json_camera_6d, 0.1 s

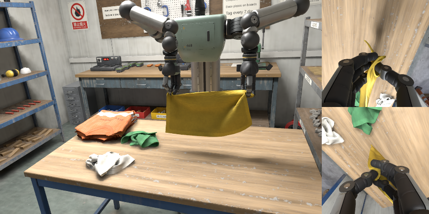R 52 -76 1242, 4 98 21, 76 -16 63, 1, tips 0 -3 142, 23 0 143, 0 15 149, -23 0 144. L 394 -60 1116, 4 98 20, -25 21 -95, 3, tips 0 7 142, 23 -4 144, 0 -13 147, -23 -5 144. Base. Camera 1449, -8 -94 -33
{"right": {"position": [0.052, -0.076, 1.242], "rotation": [-0.644, -0.135, 0.753, 0.764, -0.159, 0.625], "gripper": 0.001, "thumb": [0.000, -0.003, 0.142], "index": [0.023, 0.000, 0.143], "middle": [0.000, 0.015, 0.149], "ring": [-0.023, 0.000, 0.144]}, "left": {"position": [0.394, -0.060, 1.116], "rotation": [0.967, 0.014, -0.253, -0.251, 0.207, -0.946], "gripper": 0.003, "thumb": [0.000, 0.007, 0.142], "index": [0.023, -0.004, 0.144], "middle": [0.000, -0.013, 0.147], "ring": [-0.023, -0.005, 0.144]}, "base": [0.000, 0.000, 0.000]}

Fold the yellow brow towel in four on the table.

{"right": {"position": [0.052, -0.076, 1.242], "rotation": [-0.644, -0.136, 0.753, 0.764, -0.159, 0.625], "gripper": 0.000, "thumb": [0.000, 0.006, 0.137], "index": [0.023, 0.000, 0.143], "middle": [0.000, -0.002, 0.142], "ring": [-0.023, 0.000, 0.143]}, "left": {"position": [0.394, -0.060, 1.116], "rotation": [0.967, 0.015, -0.253, -0.251, 0.207, -0.946], "gripper": 0.000, "thumb": [0.000, -0.002, 0.138], "index": [0.023, -0.004, 0.143], "middle": [0.000, -0.003, 0.144], "ring": [-0.023, -0.003, 0.143]}, "base": [0.000, 0.000, 0.000]}
